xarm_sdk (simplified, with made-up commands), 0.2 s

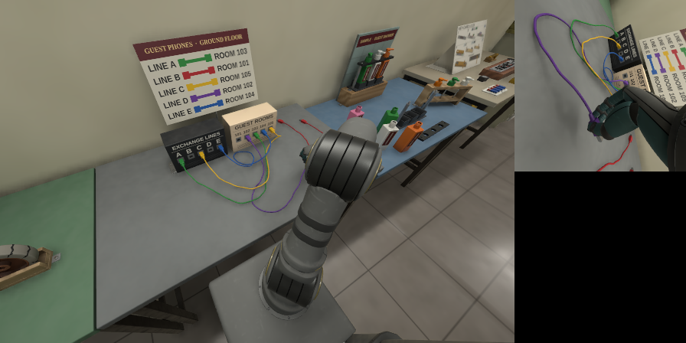R 342 -297 68, 21 -21 -96, 72 69 0, 9, tips 13 27 104, 17 48 106, 4 49 105. Base. Camera 7 119 580, 57 -32 -75, -49 -87 0
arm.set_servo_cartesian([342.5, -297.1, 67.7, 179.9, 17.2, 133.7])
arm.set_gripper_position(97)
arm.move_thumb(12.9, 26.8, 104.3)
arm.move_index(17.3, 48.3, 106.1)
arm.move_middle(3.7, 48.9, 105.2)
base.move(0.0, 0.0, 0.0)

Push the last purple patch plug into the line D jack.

arm.set_servo_cartesian([377.0, -238.0, 83.3, 180.0, 17.1, 144.8])
arm.set_gripper_position(0)
arm.move_thumb(14.0, 38.5, 101.0)
arm.move_index(16.7, 40.1, 103.4)
arm.move_middle(3.8, 44.2, 103.3)
